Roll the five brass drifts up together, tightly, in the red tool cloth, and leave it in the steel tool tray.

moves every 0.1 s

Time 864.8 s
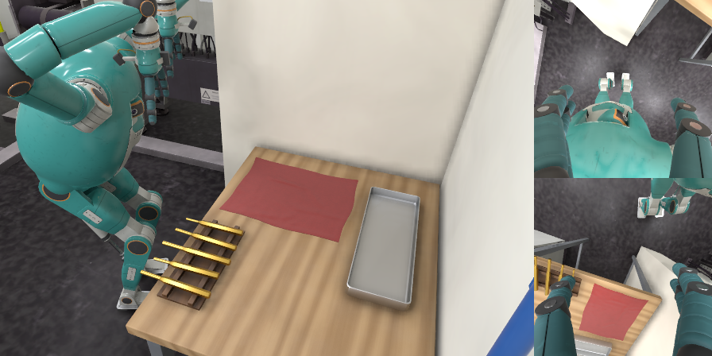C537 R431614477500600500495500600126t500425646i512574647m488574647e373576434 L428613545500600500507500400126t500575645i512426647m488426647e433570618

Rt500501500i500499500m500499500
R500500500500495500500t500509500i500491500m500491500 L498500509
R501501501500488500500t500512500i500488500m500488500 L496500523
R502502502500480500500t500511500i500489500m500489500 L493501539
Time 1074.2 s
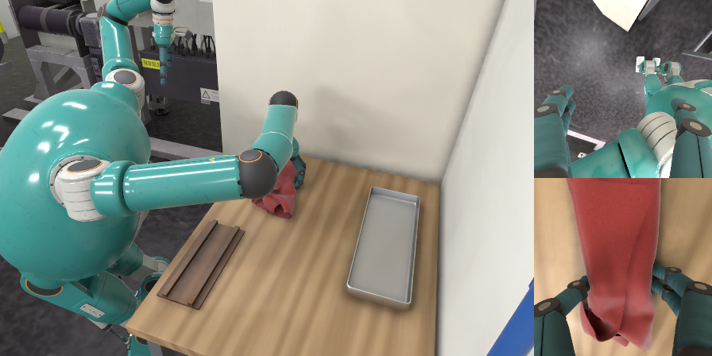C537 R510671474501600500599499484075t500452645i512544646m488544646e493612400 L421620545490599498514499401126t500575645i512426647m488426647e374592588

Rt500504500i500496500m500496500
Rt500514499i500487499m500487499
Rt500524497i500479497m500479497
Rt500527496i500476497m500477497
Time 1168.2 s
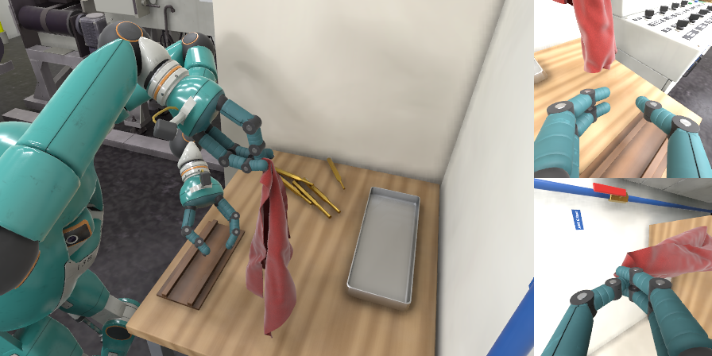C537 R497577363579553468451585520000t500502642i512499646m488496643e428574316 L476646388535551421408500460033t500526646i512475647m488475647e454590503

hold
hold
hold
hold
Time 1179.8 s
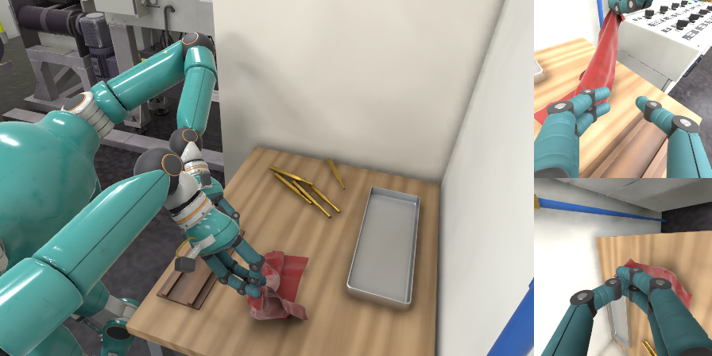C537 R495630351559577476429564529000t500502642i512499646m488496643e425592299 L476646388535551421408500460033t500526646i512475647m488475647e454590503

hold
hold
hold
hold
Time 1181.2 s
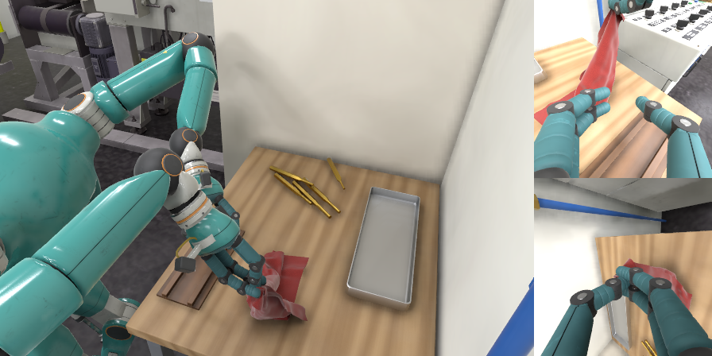C537 R495630351559577476429564529000t500502642i512499646m488496643e425592299 L476646388535551421408500460033t500526646i512475647m488475647e454590503

hold
hold
hold
hold
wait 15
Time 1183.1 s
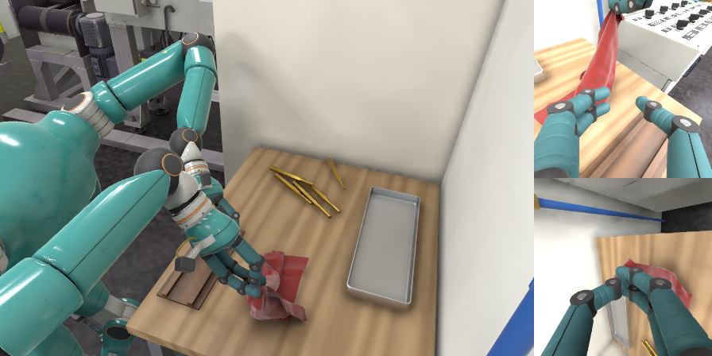C537 R495630351559577476429564529000t500502642i512499646m488496643e425592299 L476646388535551421408500460033t500526646i512475647m488475647e454590503

hold
hold
hold
hold
hold
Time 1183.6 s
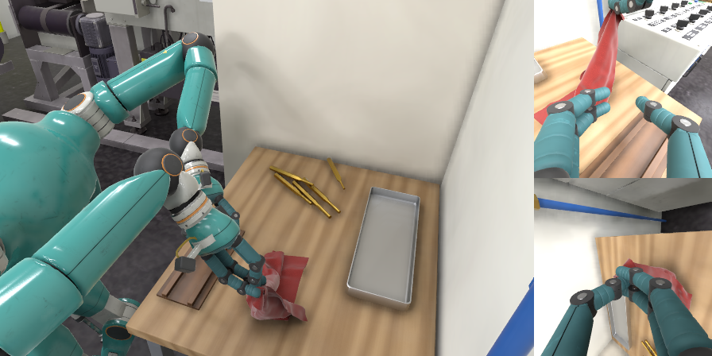C537 R495630351559577476429564529000t500502642i512499646m488496643e425592299 L476646388535551421408500460033t500526646i512475647m488475647e454590503

hold
hold
hold
hold
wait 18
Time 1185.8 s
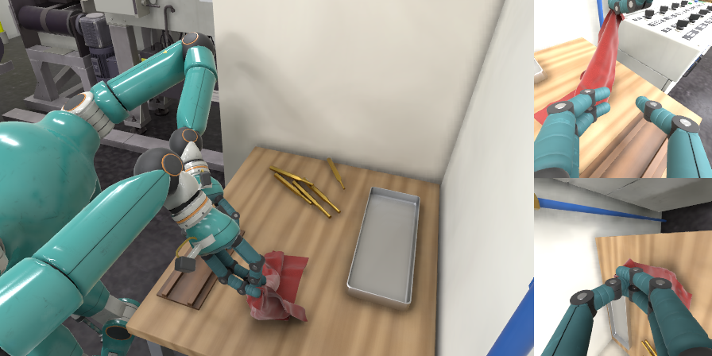C537 R495630351559577476429564529000t500502642i512499646m488496643e425592299 L476646388535551421408500460033t500526646i512475647m488475647e454590503

hold
hold
hold
hold
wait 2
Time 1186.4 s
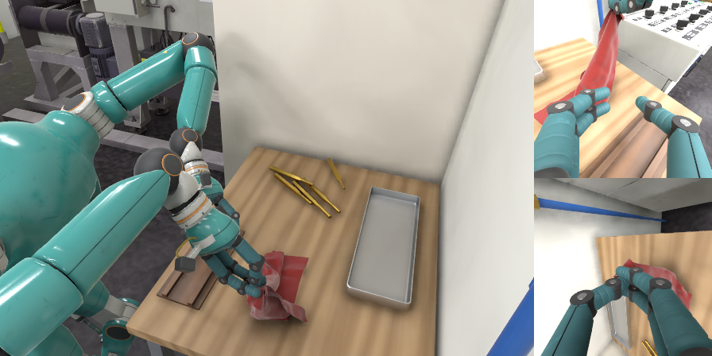C537 R495630351559577476429564529000t500502642i512499646m488496643e425592299 L476646388535551421408500460033t500526646i512475647m488475647e454590503

hold
hold
hold
hold
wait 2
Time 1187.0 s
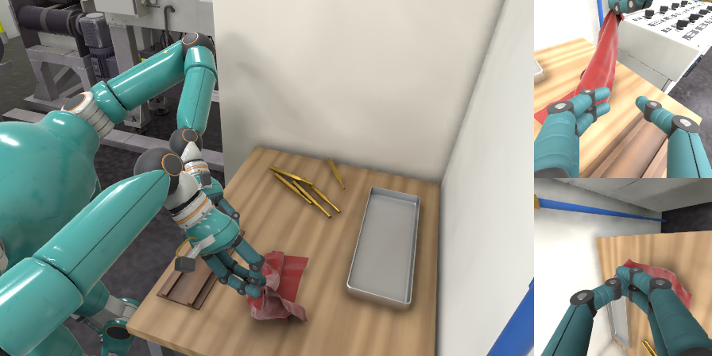C537 R495630351559577476429564529000t500502642i512499646m488496643e425592299 L476646388535551421408500460033t500526646i512475647m488475647e454590503

hold
hold
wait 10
R500500500
hold
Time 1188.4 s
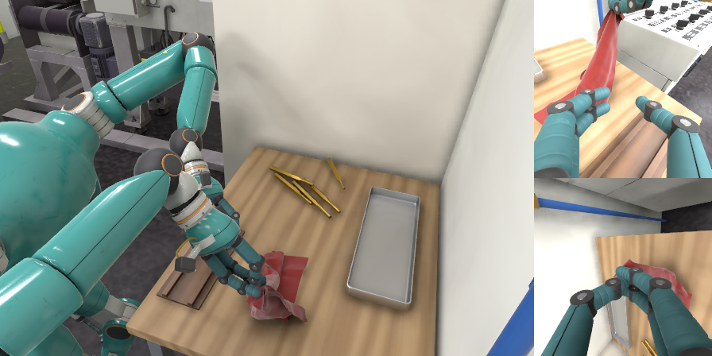C537 R495630351559577476429564529000t500502642i512499646m488496643e425592299 L476646388535551421408500460033t500526646i512475647m488475647e454590503

hold
hold
hold
hold
hold
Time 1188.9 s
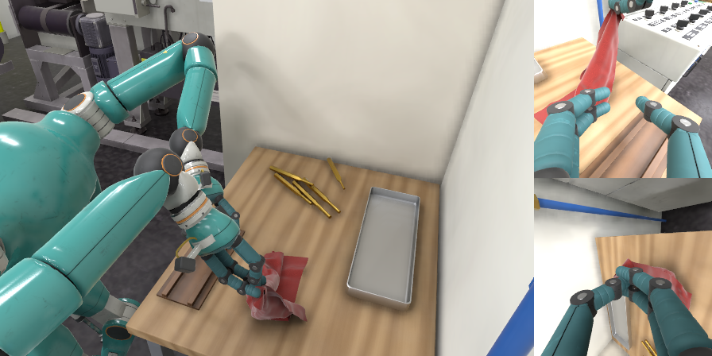C537 R495630351559577476429564529000t500502642i512499646m488496643e425592298 L476646388535551421408500460033t500526646i512475647m488475647e454590503

hold
hold
L503501501503496503500t500499500i500501500m500501500
L506501501507493506500
L508502500510491507500
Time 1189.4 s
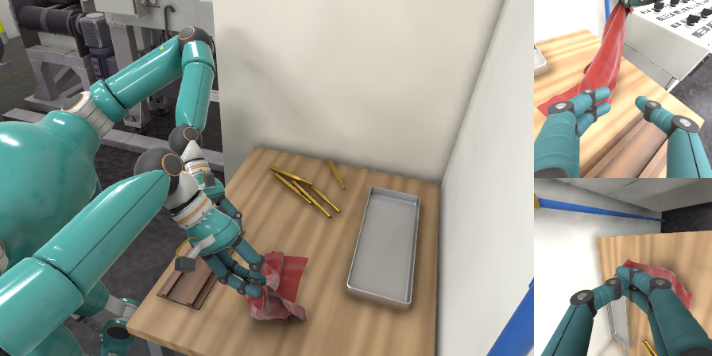C537 R495630351559577476429564529000t500502642i512499646m488496643e425592299 L477646388537559428412498453032t500525646i512475647m488476647e453585500

L509503500511489508500
L510502501511489509500
L511502501511489509500
L511502501511488509500e498489477
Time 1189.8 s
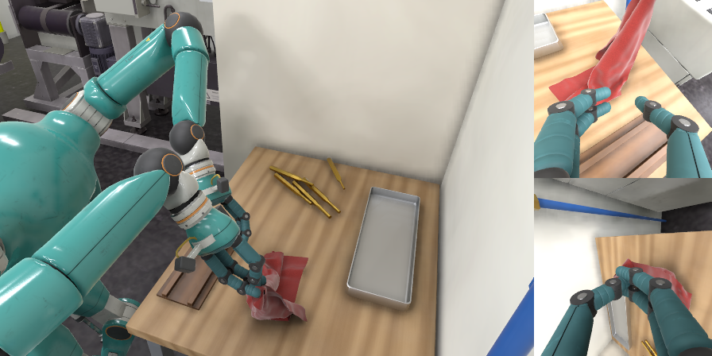C537 R495630351559577476429564529000t500502642i512499646m488496643e425592299 L482648389538574445421495438032t500525646i512476647m488476647e450573489

L510503501512488509500e502496479
L509503500512489509500
L509502500511489509500
L510503500511489509500
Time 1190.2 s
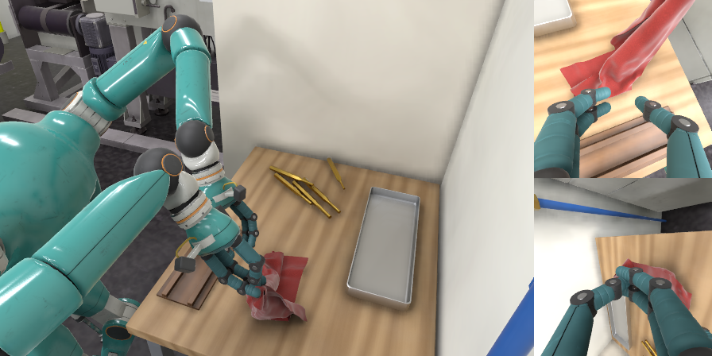C537 R495630351559577476429564529000t500502642i512499646m488496643e425592299 L486649390535587466434497425032t500525646i512476647m488476647e451572479

L510503500511489510500
L510506500510489510500
L511509500509490511500
L512513500509490512500
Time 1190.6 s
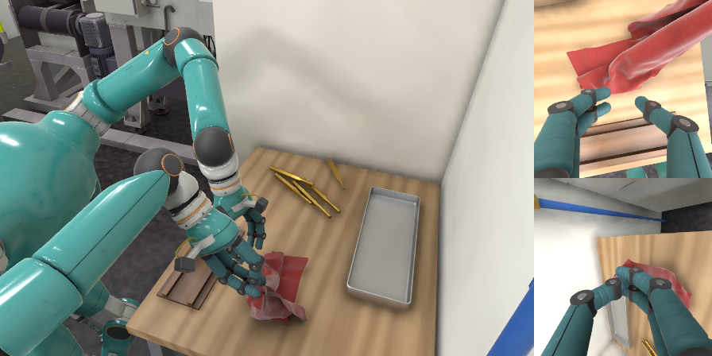C537 R495630351559577476429564529000t500502642i512499646m488496643e425592299 L491652390523596484447499415032t500525646i512476647m488476647e454576469

L512515500508490512500
L512516500507491513500
L511516500507492513500
L509514500506493510500
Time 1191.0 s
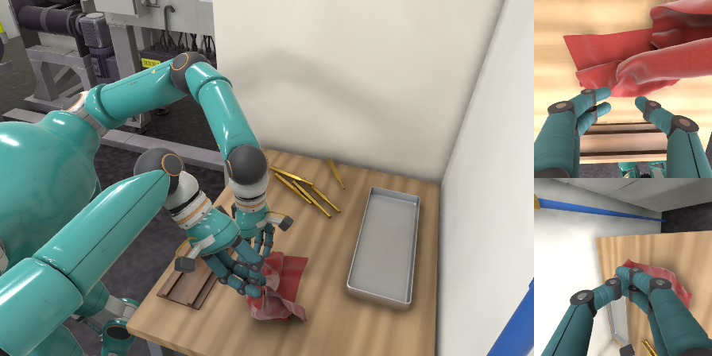C537 R495630351559577476429564529000t500502642i512499646m488496643e425592299 L495660390504600497459499409032t500525646i512476647m488476647e458586458

L506509499504495507500
L503505500
hold
hold
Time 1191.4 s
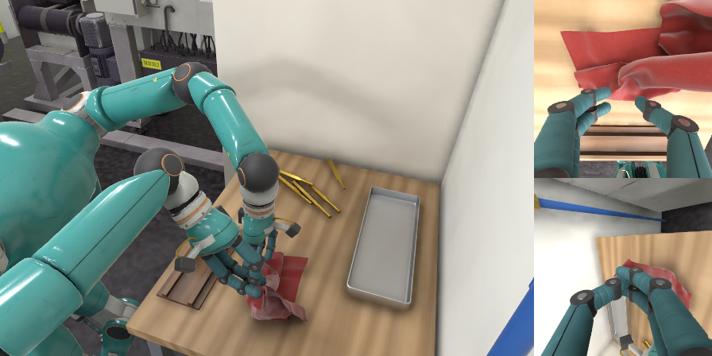C537 R495630351559577476429564529000t500502642i512499646m488496643e425592299 L496661390500600500462500407032t500525646i512476647m488476647e459590454

hold
L497505496
L495510493
L496513493
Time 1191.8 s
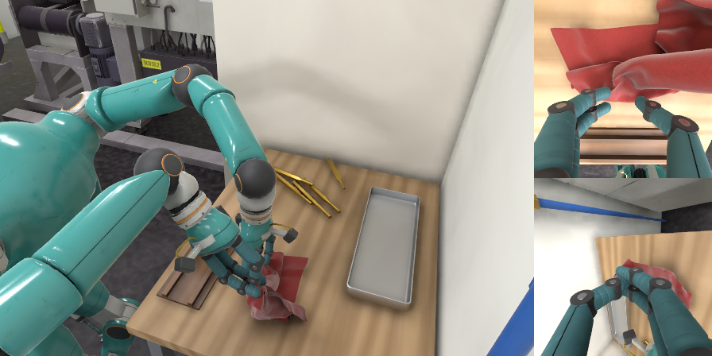C537 R495630351559577476429564529000t500502642i512499646m488496643e425592298 L495664388500600500462500408032t500525646i512476647m488476647e459591453

L498512495
L500510497e500503495
L501508499
L501504499
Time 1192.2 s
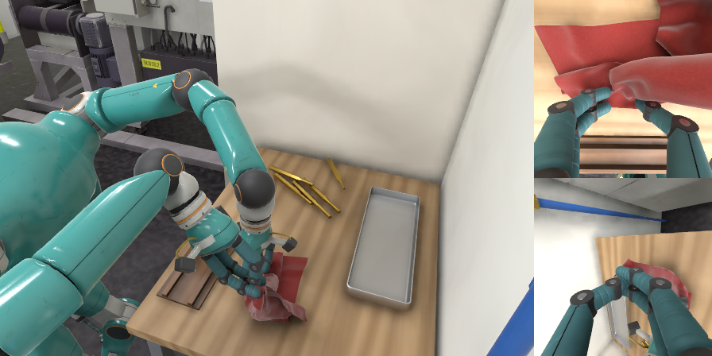C537 R495630351559577476429564529000t500502642i512499646m488496643e425593298 L495669387500600500462500408032t500525646i512476647m488476647e459593451

hold
L500500500
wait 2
L500501500
L500503500
L500504500
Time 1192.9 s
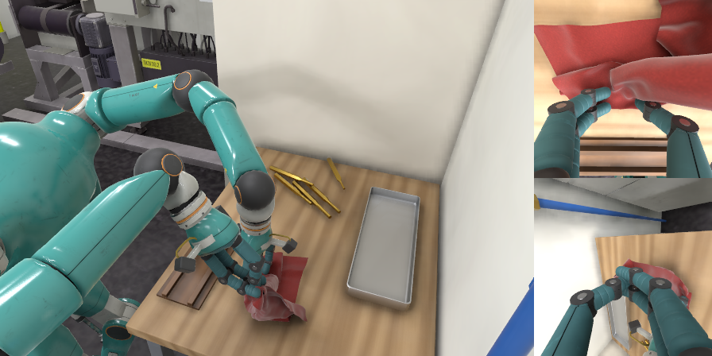C537 R495630351559577476429564529000t500502642i512499646m488496643e425593298 L495669387500600500462500408032t500525646i512476647m488476647e459593451

L500504500
L500504500
L500500500
hold
hold
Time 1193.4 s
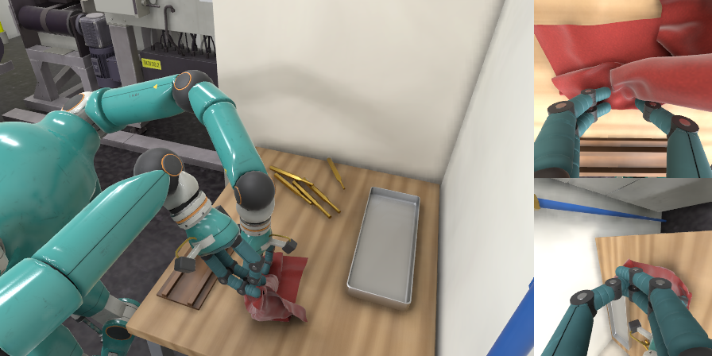C537 R495630351559577476429564529000t500502642i512498646m488496643e425593299 L495670387500600500462500408032t500525646i512476646m488476647e459593451

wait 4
L500502501
hold
L499502501
L498503501i500500501
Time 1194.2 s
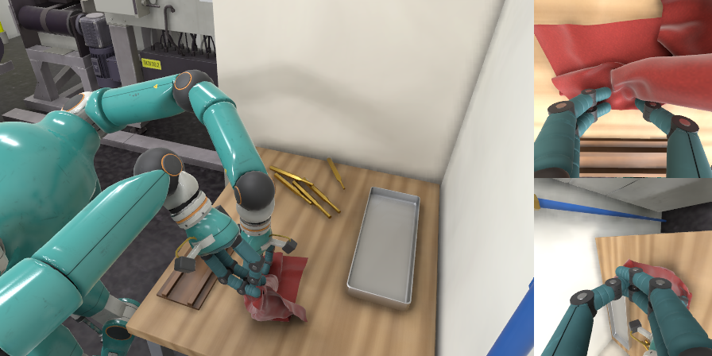C537 R495630351559577476429564529000t500502642i512498646m488496643e425593299 L495670387501600500462500408031t500525646i512476646m488476647e460593451

L496502501
L494502502
L492502503i500499501
L492502504
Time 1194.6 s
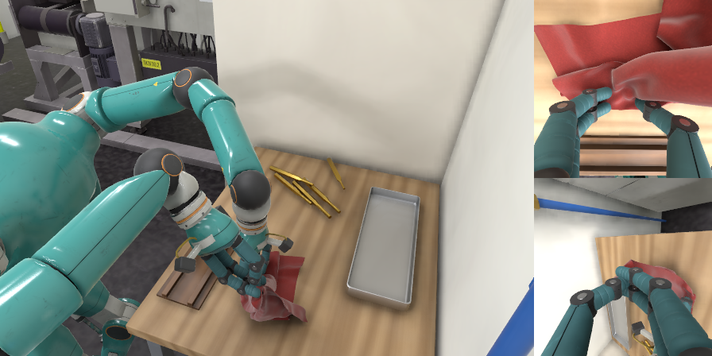C537 R495630351559577476429564529000t500502642i512498646m488495643e425593298 L493670388501600500462500408031t500525646i512477646m488476647e459592453

L492502504i500498501
L492502503
L493502503t500501500i500497501
L494502502
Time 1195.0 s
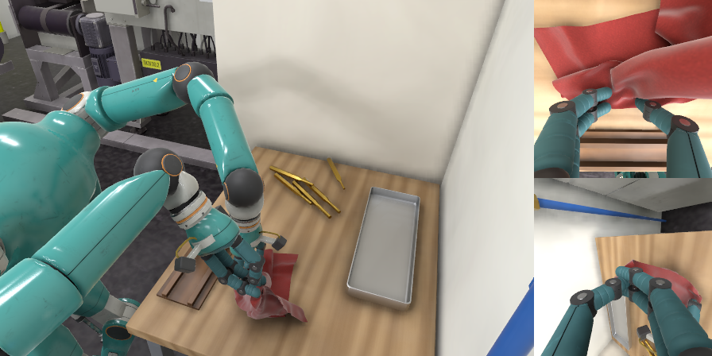C537 R495630351559577476429564529000t500502642i512498646m488495643e425593299 L490670389501600499462500408031t500525646i512477646m488476647e459590455

hold
L498502501i500497501
Li500497501
Lt500499499
Lt500496500i500502501m500503500
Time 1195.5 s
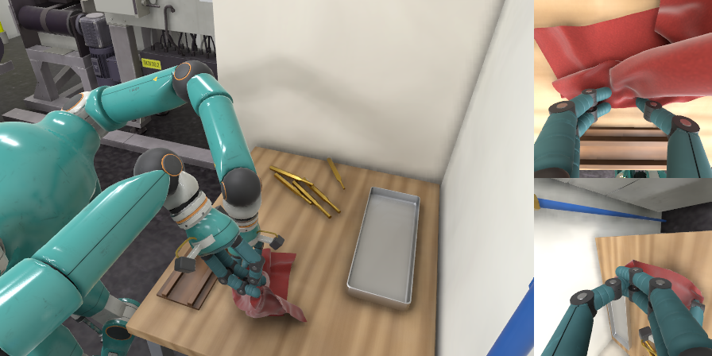C537 R495630351559577476429564529000t500502642i512498646m488495643e425593299 L489670390501600500462500408032t500526646i512477647m488476647e459590455

L500503500t500495500i500505500m500505500
hold
L499503499t500495500i500505500m500505500
Lt500495500i500505500m500505500
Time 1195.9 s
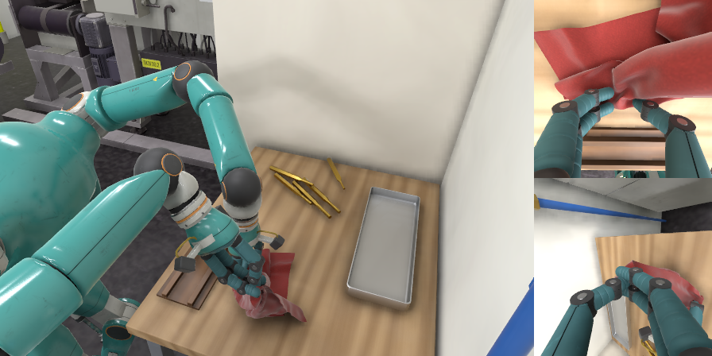C537 R495630351559577476429564529000t500502642i512498646m488495643e425593299 L489670390501600500462500408023t500521646i512481646m488481647e459590455

Lt500495500i500505500m500505500
L499503500t500495500i500504500m500505500
Lt500495500i500504500m500505500
Lt500495500i500504501m500505500
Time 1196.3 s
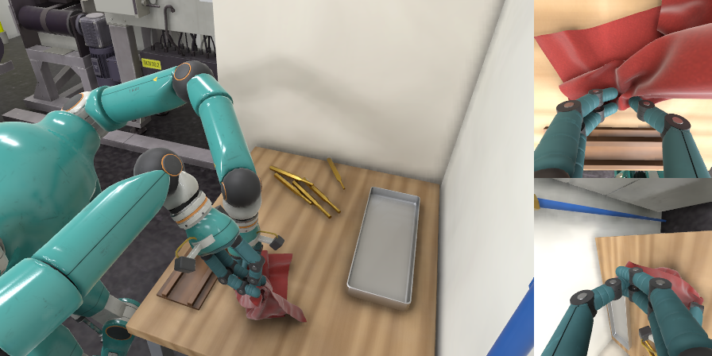C537 R495630351559577476429564529000t500502642i512499646m488496643e425593299 L489670390501600499462500408013t500516646i512485646m488486647e459590455

L500504500t500495500m500505500
Lt500494500i500504501m500505500
L499503500501500501500t500494500i500505500m500505500
Lt500494500i500505500m500505500
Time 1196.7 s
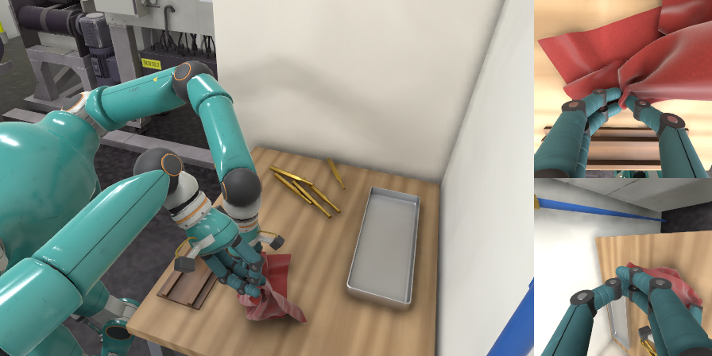C537 R494630351559577476429564529000t500502642i512499646m488496643e425593299 L489670390501600500462500407003t500511646i512490647m488491647e459590455

Lt500493499i500505500m500506500
Lt500499499i500505500m500506499
Li500505500m500506499
L500504501i500505500
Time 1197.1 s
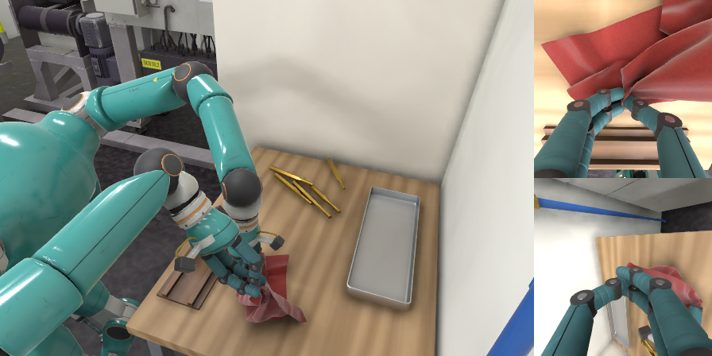C537 R495630351559577476429564529000t500502642i512499646m488496643e425593299 L489670389500600500462500407000t500509646i512494647m488495647e459590455

Li500505500
Lt500490496i500505498m500506497
Lt500481491i500511494m500512493
Lt500473485i500516490m500518489
L499503500
Lm500518490
L499503500t500476486
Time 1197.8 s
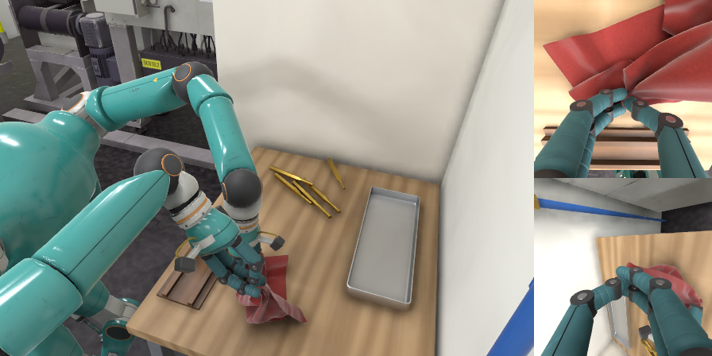C537 R495630351559577476429564529000t500502642i512499646m488496643e425593299 L489670389500600500462500407000t500509645i512498646m488498646e459590455

hold
L499504499
hold
L498503499
hold
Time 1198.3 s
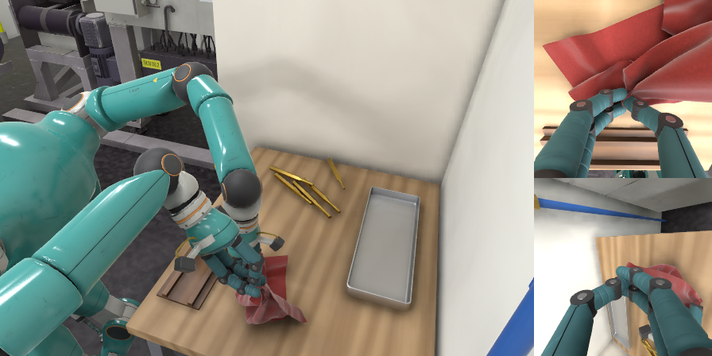C537 R495630351559577476429564529000t500502642i512499646m488496643e425593299 L488670389500600500462500407000t500509645i512497646m488498646e459590454

L499504499
L499504499
L498503499
hold
L499503499
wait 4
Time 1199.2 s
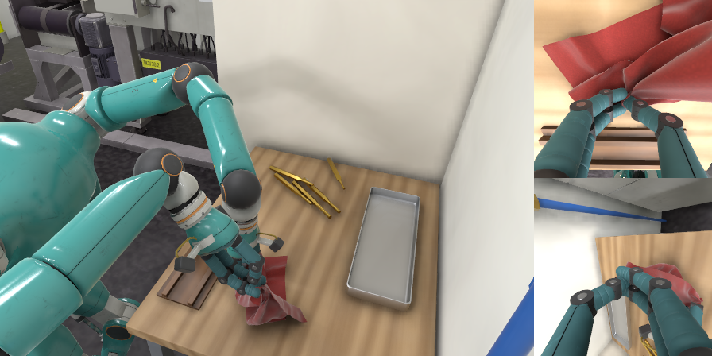C537 R495630351559577476429564529000t500502642i512499646m488496643e425593299 L488670389500600500462500407000t500509645i512497646m488498646e459590454

R501498500501502499500 L500497500500501500500
R501497499503504499500 L500490500500502500500
R502495499504505498500 L502482501500504500500
R502494499505506498500 L503477501500505500500
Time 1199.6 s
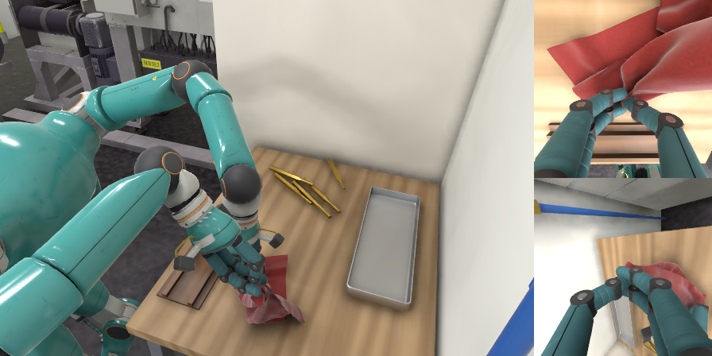C537 R495629350560577476432564535000t500502642i512499646m488496643e425592299 L489666389500600500459500409000t500509645i512498646m488498646e459589455

R503493500506508498500 L505474502501507499500
R503492500507509497500 L508473503502510498500
R503492499508510497500 L511474505504513496500
R503492499508510497500 L513476506505516495500
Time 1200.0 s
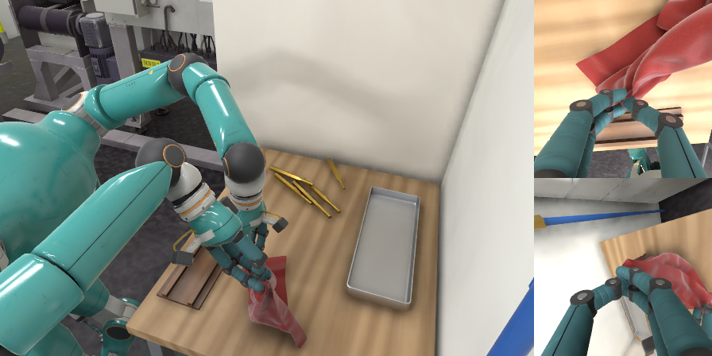C537 R496625350559577476440562550000t500502642i512499646m488496643e426592299 L492654391504600503446504416000t500508645i512498646m488498646e457585455

R504491499507510497500 L514477507505516495500
R504491499508510497500 L514477508505516494500
R504491500508510497500 L514478507505516494500
R503491499508510496500 L514478507505516494500e494490499
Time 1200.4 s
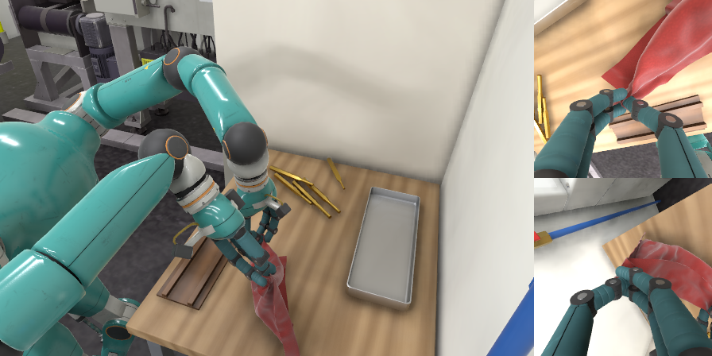C537 R498622350559577476450558564000t500502642i512498646m488496643e426591300 L498645394513599508430514430000t500508645i512498646m488498646e455582454

R503491499508510496500 L514478507505517494500e494489500
R503491499508510497500 L515477508505517494500
R504490500508510497500 L515477508505516494500
R504491500507510497500 L514478507504516494500
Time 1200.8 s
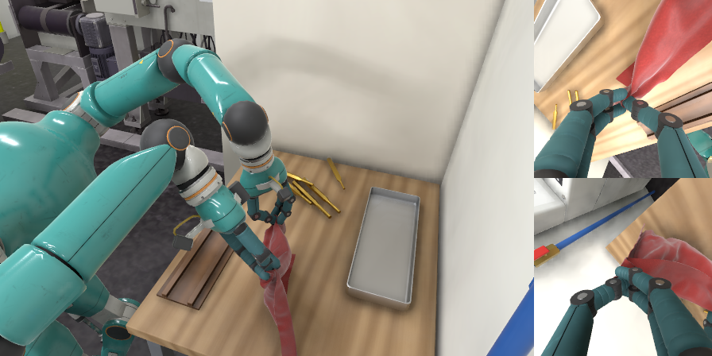C537 R499618350559577476464552577000t500503642i512498646m488496643e427590301 L504635397524597510416526452000t500508645i512498646m488498646e453578455

R504490500507510497500 L514478507503516493500
R504490501508510497500 L515478508503516493500
R504490501508510496500 L514479508503517493500
R504490501508510496500 L514480508501516492500
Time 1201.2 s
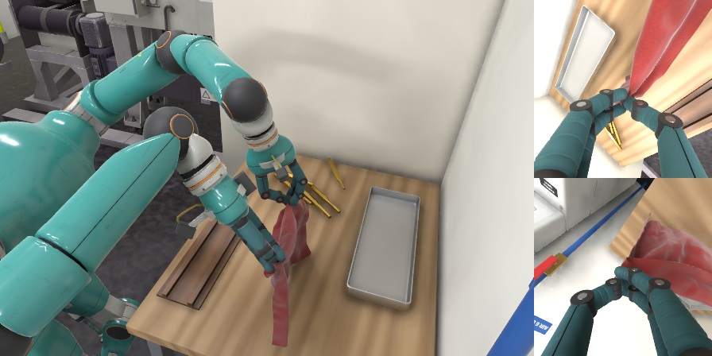C537 R501613350560577476481542589000t500503642i512497645m488496643e428589303 L512624401537593507410538479000t500508645i512498645m488498646e452574460

R504490500508510497500 L514480507500516492500
R503490501508510497500 L515480507500516492500
R503490501507511497500e501494505 L515480508500516491500
R504490500507510497500 L514481508500516491500
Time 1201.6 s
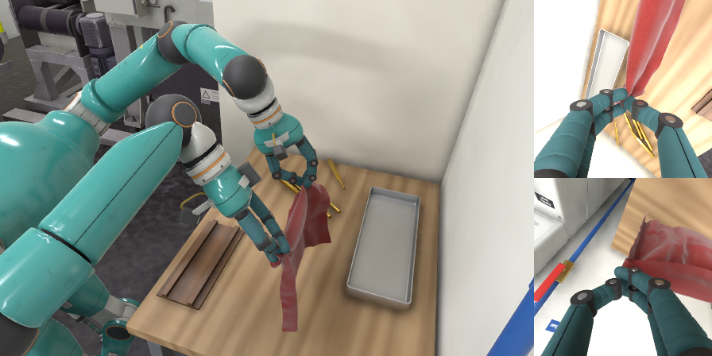C537 R503609350560577476495533594000t500503642i512497645m488496643e429588305 L518616403548588498412548498000t500508645i512498645m488498646e451572469

R504490500507510497500 L514480508499516492500
R503491500507509497500 L515481507499516492500e498498519
R503492501507508497500 L515482508500515492500
R502493500506507498500 L513484507500513493500
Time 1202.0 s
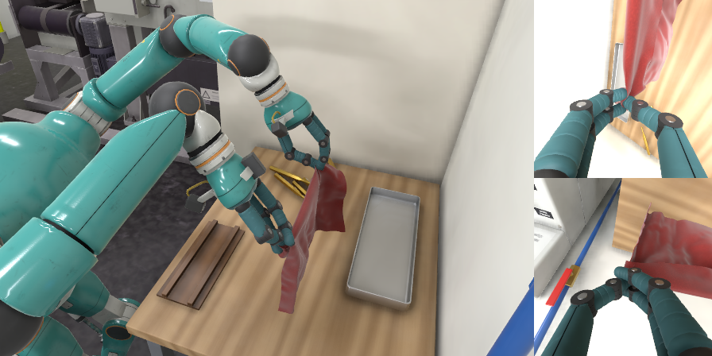C537 R504605350559577476510522597000t500503641i512497645m488495643e430586307 L525607406557581484421559518000t500508645i512498645m488498646e450571477

R502494499504506498500t500514491 L510488506500510495500
R502496499503505498500 L508492505500507496500
L505496504
hold
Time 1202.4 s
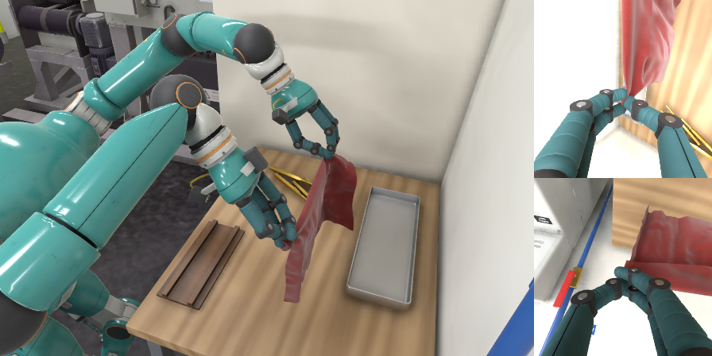C537 R505602351560577476519515597000t500504641i512497645m488495643e430586308 L528602408560576476429564529000t500508645i512498645m488498646e450572481

hold
hold
Rm500488494 L501501502
Rt500514491
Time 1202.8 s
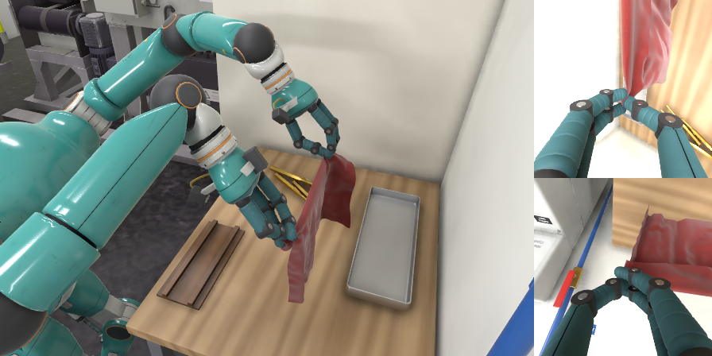C537 R505602351560576476519515597000t500504641i512497645m488495643e430586308 L528601408560576476429565529000t500508645i512498645m488498646e450572481

hold
hold
Ri500485491
hold
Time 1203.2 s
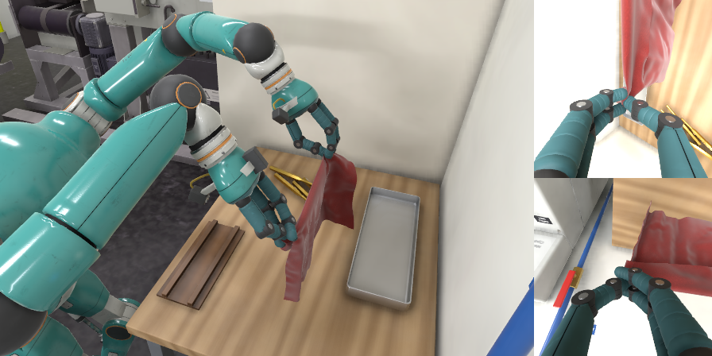C537 R505602351560576476519515597000t500504641i512497645m488495643e430586308 L528601408560576476429565529000t500508645i512498645m488498646e450572481

hold
hold
Rt500514491
hold
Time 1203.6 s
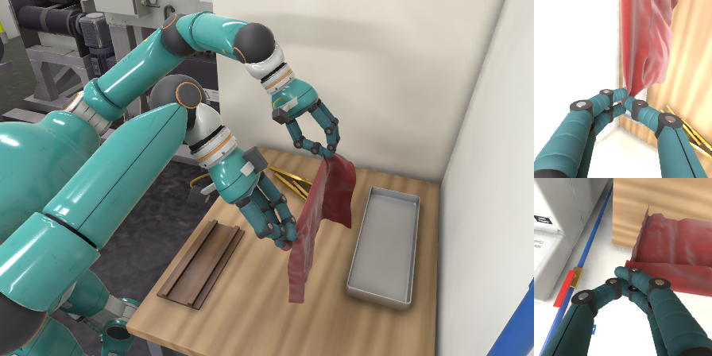C537 R505602351560576476519515597000t500504641i512497645m488496643e430586308 L528601408560576476429565529000t500508645i512498645m488498646e450572481

hold
hold
Rm500487494
hold
